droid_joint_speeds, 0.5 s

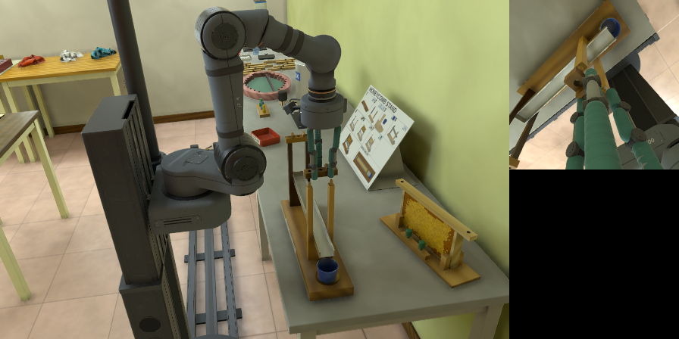R joints 33 -44 -10 128 -19 73 -11, 397 -43 325, 1 2 -100, 2 -100 -2, 33. Torso joints 810. Base. Camera 164 -961 865, 6 87 -49, 99 -11 -7

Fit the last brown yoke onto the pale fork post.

[0.00, 0.01, 0.00, 0.03, 0.00, -0.03, 0.02, 0.80, 0.000, 0.000, 0.000, 0.000]
